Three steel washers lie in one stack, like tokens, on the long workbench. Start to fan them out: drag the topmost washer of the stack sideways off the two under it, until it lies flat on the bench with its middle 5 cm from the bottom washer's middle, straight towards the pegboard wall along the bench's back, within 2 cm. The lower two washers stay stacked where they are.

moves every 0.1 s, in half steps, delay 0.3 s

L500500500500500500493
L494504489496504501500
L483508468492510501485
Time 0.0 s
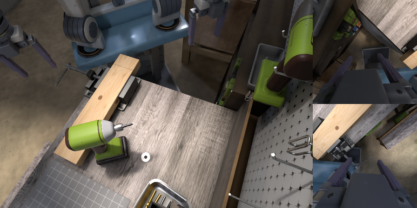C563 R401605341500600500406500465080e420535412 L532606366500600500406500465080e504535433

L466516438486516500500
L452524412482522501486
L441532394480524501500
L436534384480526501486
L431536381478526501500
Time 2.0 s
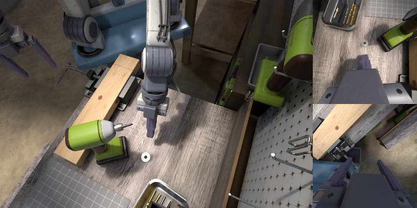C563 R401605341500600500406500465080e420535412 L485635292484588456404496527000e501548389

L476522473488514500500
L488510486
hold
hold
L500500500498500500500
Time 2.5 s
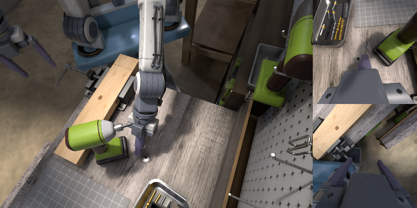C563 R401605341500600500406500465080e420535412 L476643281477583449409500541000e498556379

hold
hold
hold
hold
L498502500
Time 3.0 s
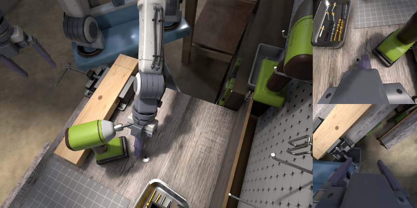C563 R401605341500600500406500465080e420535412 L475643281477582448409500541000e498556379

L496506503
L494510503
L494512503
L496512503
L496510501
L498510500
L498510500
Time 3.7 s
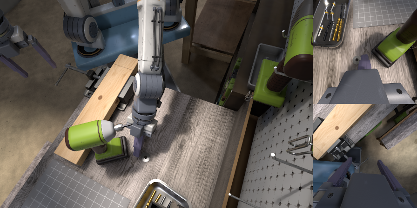C563 R401605341500600500406500465080e420535412 L475644281477582447409500541000e497557379

L500510500
L500510500
L500508500
L500508500
L500510500
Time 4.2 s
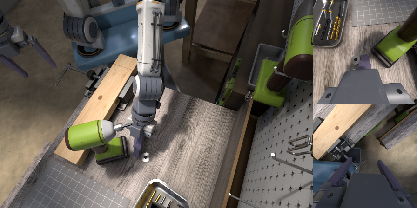C563 R401605341500600500406500465080e420535412 L474646281477582448409500541000e497557378

L500500500
hold
hold
hold
hold
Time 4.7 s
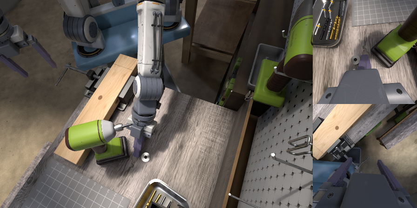C563 R401605341500600500406500465080e420535412 L474647281476582447409500541000e497558378

hold
L500494500
L500490500
L504488499
L510492497
L519496491
L530500487
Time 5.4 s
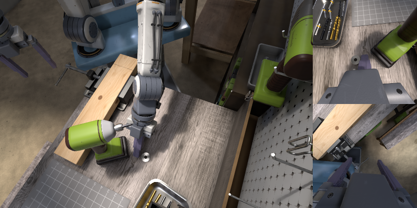C563 R401605341500600500406500465080e420535412 L474646281477582448409500541000e497557378

L538500482
L546500481
L545500479
L544500481
L536500484
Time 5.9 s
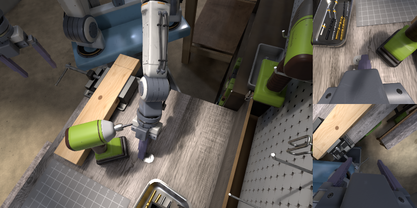C563 R401605341500600500406500465080e420535412 L479645279476582448409500541000e499558377

L528502488
L521504491
L515510494
L515508492
L519506491
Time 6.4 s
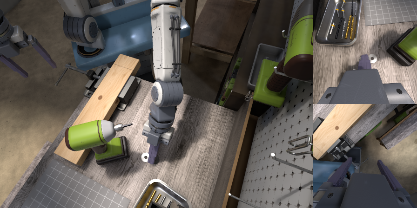C563 R401605341500600500406500465080e420535412 L487645276476582448409500541000e503560375

L523504490
L523504490
L519504493
L513504494
L508504497
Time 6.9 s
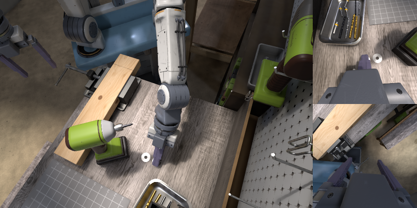C563 R401605341500600500406500465080e420535412 L491646274476582447409500541000e504562374

hold
hold
hold
L502490502502500500510
L503474504502500500539
L506442513
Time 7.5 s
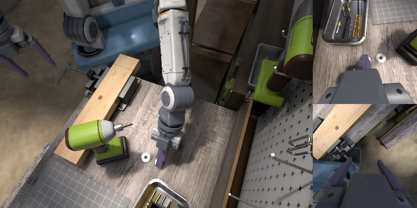C563 R401605341500600500406500465080e420535412 L493646273476582447409500541000e506563373

L512416526500500500540
L522402551500500500540
L531406572500500500511
L532424578
L529448568
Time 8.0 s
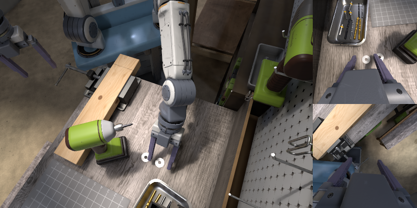C563 R401605341500600500406500465080e420535412 L494639275476582448409500541069e506559376

L519474546
hold
hold
L500500502
hold
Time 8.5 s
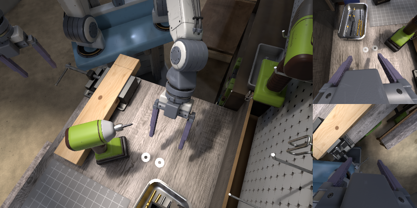C563 R401605341500600500406500465080e420535412 L499624288476582448409500541080e508548390

hold
hold
hold
hold
hold
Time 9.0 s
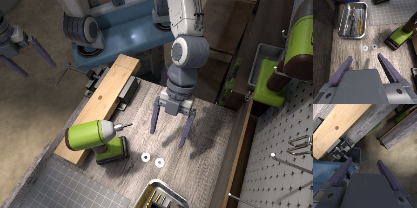C563 R401605341500600500406500465080e420535412 L500624289476582448409500541080e508547391

hold
hold
hold
hold
hold
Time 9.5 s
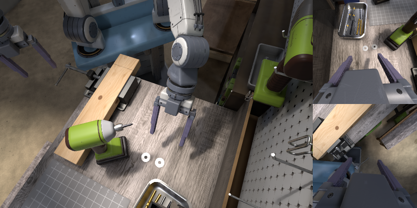C563 R401605341500600500406500465080e420535412 L500624289476582448409500541080e508547391

done
